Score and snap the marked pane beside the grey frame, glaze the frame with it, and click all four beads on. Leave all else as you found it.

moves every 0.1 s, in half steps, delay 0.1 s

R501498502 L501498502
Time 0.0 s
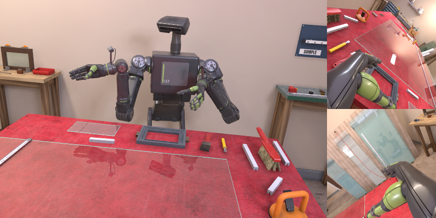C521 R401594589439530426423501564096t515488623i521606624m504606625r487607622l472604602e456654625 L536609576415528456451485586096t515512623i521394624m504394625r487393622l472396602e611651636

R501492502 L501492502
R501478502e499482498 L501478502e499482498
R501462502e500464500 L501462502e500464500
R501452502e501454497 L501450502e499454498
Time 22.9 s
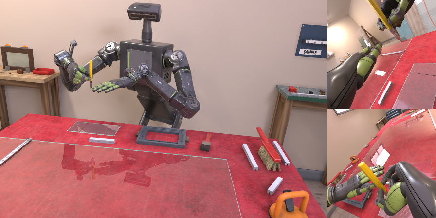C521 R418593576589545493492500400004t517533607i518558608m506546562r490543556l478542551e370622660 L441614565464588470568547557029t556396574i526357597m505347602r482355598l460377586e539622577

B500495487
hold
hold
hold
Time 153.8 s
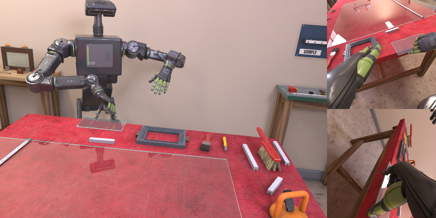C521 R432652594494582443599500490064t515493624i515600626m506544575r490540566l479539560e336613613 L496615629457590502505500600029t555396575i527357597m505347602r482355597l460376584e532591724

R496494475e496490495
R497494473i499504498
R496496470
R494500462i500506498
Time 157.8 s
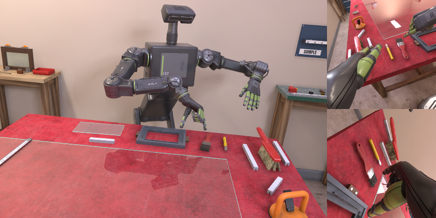C521 R547633541493582443599500488065t515493624i515601625m506544574r490540566l479539560e452600571 L613615589457590503507500600029t555396575i527357597m505347602r482355597l460376584e652591683

B510514500
B505507500
hold
hold
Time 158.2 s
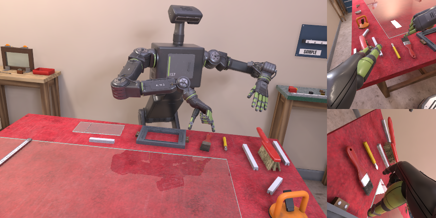C521 R553633539493582443599500487065t515493624i515601625m506544574r490540566l479539560e457600569 L618615586457590503507500600029t555396575i527357597m505347602r482355597l460376584e657591681

R518502496503500499500t500506500i500491501
R547510488504500500500t501511499i500486496
R575518483509500500500t500511498i500488495
R586522478510502498500t500509493i500488485
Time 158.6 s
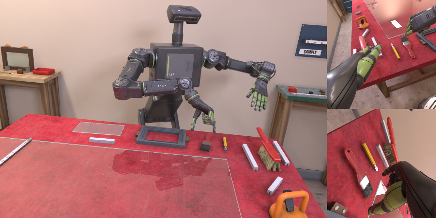C521 R559634537493584446599500487050t515501624i515589624m506544574r490540566l479539560e466601568 L618615587458591503507500600029t555396575i527357597m505347602r482355597l460376584e657591681

R591520478510502498500t500511486i501489485
R585518479510502498500t501510485i501490489
R572514484508500497500t501511489i501497496
R552512487505500498500t500504494i500497499
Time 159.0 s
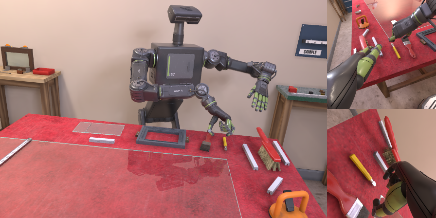C521 R578640532493588453599501486030t516515610i516575608m506544574r490540566l479539560e485602569 L618615587457590503507500600029t555396575i527357597m505347602r482355597l460376584e657591681

R527506492t500502498i500498500
R507500499501500498500t500502499i500497499
R497496501t501511498i502490497m500500498r500500498l500500498
Rt500504499i500496499m500500499r500500499l500500499
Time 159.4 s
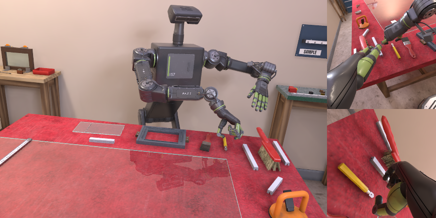C521 R584641530493589455599500486025t516519606i516573607m506544574r490540566l479539560e490602569 L618615587457590503507500600029t555396575i527357597m505347602r482355597l460376584e657591681

Rt500499500i499503501m500500501r500500501l501500500
Ri499506502m500500501r500500501
R493506505t500497501
R485518510500502500500
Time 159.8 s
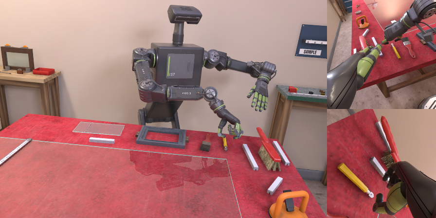C521 R584641531494589455599500486022t516521606i517573608m506544574r490540566l479539559e489602570 L618615587457590503507500600029t555396575i527357597m505347602r482355597l460376584e657591681

R483534511
R487544507
R493542505e496518507
R496532503e500510504
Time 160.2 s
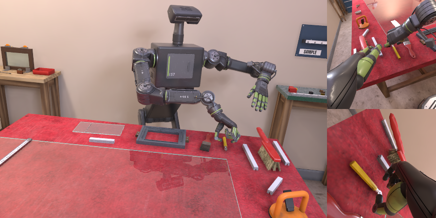C521 R581650532493589455599500485023t516521606i517573608m506544574r490540566l479539559e487607571 L618615587457590503507500600029t555396575i527357597m505347602r482355597l460376584e657591681

R497520501
R499512502
R497506501
R497506501
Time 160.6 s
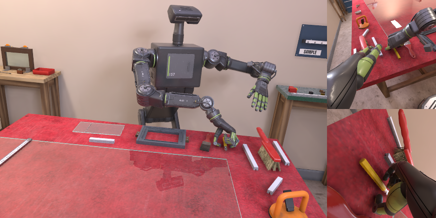C521 R581653532493589455599500485023t516521606i517573607m506544574r490540566l479539559e487608571 L618615587457590503507500600029t555396575i527357597m505347602r482355597l460376584e657591681

R497506501500500500500
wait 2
R499504502t501505500i500496501
hold
R499502502500502500500i500496501
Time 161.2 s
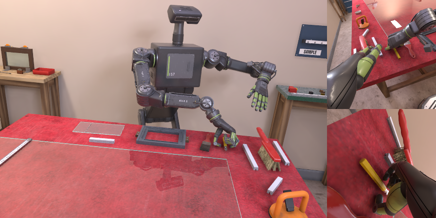C521 R581653532494589455599499485020t516523606i517571607m506544574r490540566l479539559e487608571 L618615587457590503507500600029t555396575i527357597m505347602r482355597l460376584e657591681

R498502504i501495500
Rt501501500
Rt500497500i501495500
Ri500496501
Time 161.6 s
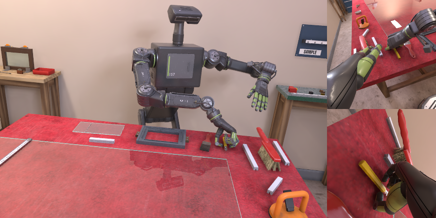C521 R582653532494589455599499484014t517526606i518567607m506544574r490540566l479539559e487608572 L618615587457590503507500600029t555396575i527357597m505347602r482355597l460376584e657591681

Ri500496501
Ri500496501
Ri501495500
Ri501495500
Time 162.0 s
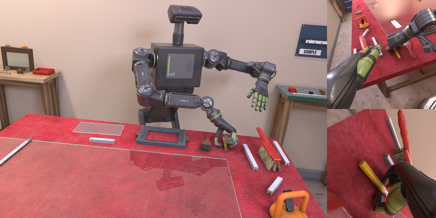C521 R582653533494589455599499484015t517523606i518563607m506544574r490540566l479539559e487608572 L618615587457590503507500600029t555396575i527357597m505347602r482355597l460376584e657591681

Ri500496500
Ri500496501
Ri500496501
Ri500496501
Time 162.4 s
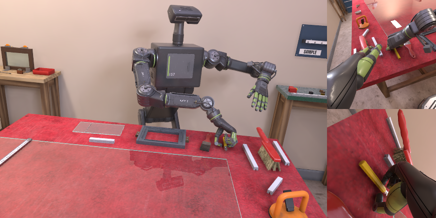C521 R582653533494589455599499484013t517523606i518558607m506544574r490540566l479539559e487608572 L618615587457590503507500600029t555396575i527357597m505347602r482355597l460376584e657591681

Ri500496501
Ri500496501
Ri501496500
Rt500504500i500497499m500500499r500500499
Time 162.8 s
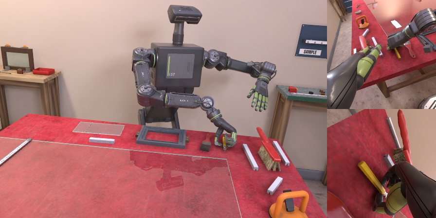C521 R582653533494589455599499484011t517523606i519553607m506544574r490540566l479539559e487608572 L618615587457590503507500600029t555396575i527357597m505347602r482355597l460376584e657591681

Rt501509498i501494496m500500497r500500497l500500498
Rt501512497i502492495m500500497l500500497
Rm500500497r500500497
Rm500500497r500500497l501500497
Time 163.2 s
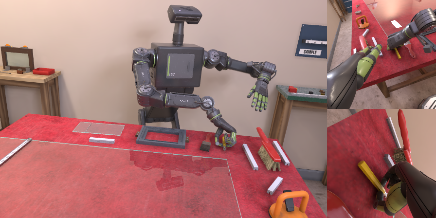C521 R582653533494589455599499484005t517528606i519553607m506544572r490540564l479539558e487608572 L618615587457590503507500600029t555396575i527357597m505347602r482355597l460376584e657591681

Rt500505496m500500497r500500497
Rm500500497r500500497l501501498
Rm500500497r500500497l500500498
hold
R497502501m500500497r500501498l500500498 L489498499498500499500
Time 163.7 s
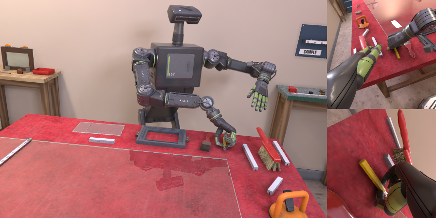C521 R582653533494589455599499484004t517530607i519555608m507544567r490540560l479540554e487608571 L618615587457590503507500600029t555396575i527357597m505347602r482355597l460376584e657591681

R497498501 L475496496495502497500
R497484501 L456496493491506495500
R497460501i502489493m500501498r499501499l500501499 L440496489489506494500
R486440504505504496500t500500498i502491495r499501498 L431496489488506493500
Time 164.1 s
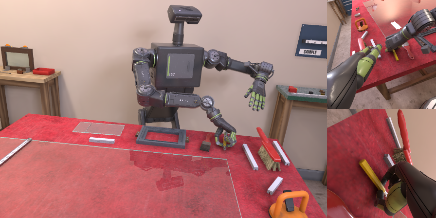C521 R582652533493589455599500484004t517530607i519555608m507544564r490541558l479540552e487607571 L613615586459591501509503600029t555396575i527357597m505347602r482355597l460376584e656593679

R468434515515510490500t500498498i501493496l500501499 L430496488486508493500
R448444522525516482500r500501499l500501499 L428496487486508493500
R433462528534520475500t500500499r500502499 L428496487486508493500
R425478531537522472500t500503499i500494497l500501500 L430496488485508494500
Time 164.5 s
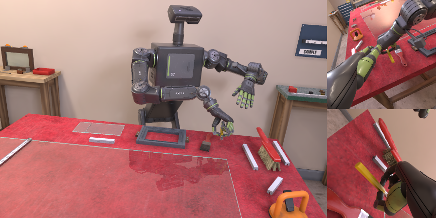C521 R574639537500594467596492475006t517527606i520552607m507545563r490542556l478541551e475606570 L597615582464593493515514598029t555396575i527357597m505347602r482355597l460376584e654601670

R424484533538524470500t500504498i501494496e407524514 L430496488485508494500
R423484534538524470500t500505498i501493495 L431496489486508493500
R423484534538524470500t500506497i502491494 L431496489486506493500
R423486534538524470500t500506497i502490493 L430496488486506493500
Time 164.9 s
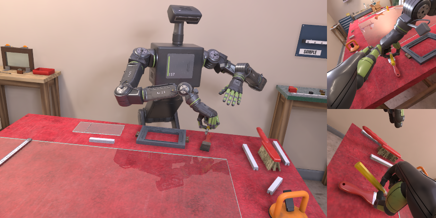C521 R559636545519598492587480455005t517529606i519553608m507545563r490543556l478542551e454612575 L582614579468593484522523595029t555396575i527357597m505347602r482355597l460376584e650608659

R424486533537524472500 L430496486486508493500
R422486533539524473500 L432496487486508493500
R423486534540524471500i502489493 L431498489486508493500
R423488534538522470500 L431498489486508493500
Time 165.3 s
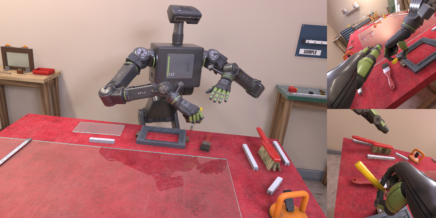C521 R543633554540591512571477433004t517530607i519554608m507545563r490543556l478542551e433614586 L567614576472593476528532590029t555396575i527357597m505347602r482355597l460376584e643615646

R423488534538522470500t500502497i502491494 L431498489487508495500
R422488536538524470500t499504496i502489493 L434498488487508495500
R424488537537524472500i501488492 L434498488486506493500
R424490537537524472500t501504497i498489493 L434498488486506493500
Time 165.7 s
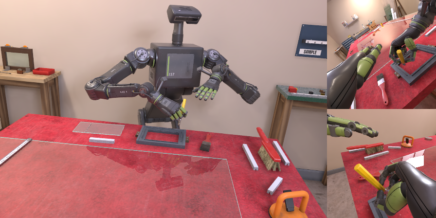C521 R528630562563573526553484417004t516531606i522553608m507545563r490543556l478542551e413608603 L553614573474591468535539585029t555396575i527357597m505347602r482355597l460376584e632620635

R426490538536522469500t501502498i499491494 L433498490486508493500
R438490533532520474500t502503497i501490493 L444496491488508493500
R457490522522514484500i500488492 L463496494490504497500
R473494517515510490500t502502498i500490493 L477498497494502499500
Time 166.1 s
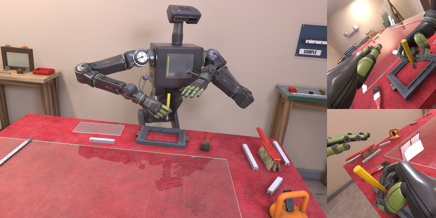C521 R514627570581552529536496407004t516530606i520554608m507545563r490543556l478542551e401589614 L539614571477589461542545579029t555396575i527357597m505347602r482355597l460376584e623623627

R483496511511508492500t500498500i501495497 L485500499496502498500
R491498504
R499498502501500498500i501494496 L499498502
Rt500503499i501493497
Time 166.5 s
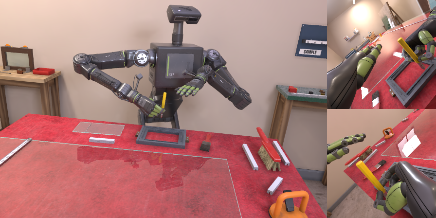C521 R510626572584546529532500405006t517527607i519553607m507545563r490543556l478542551e399584616 L536614570478588459543547578029t555396575i527357597m505347602r482355597l460376584e621623625

hold
hold
hold
hold
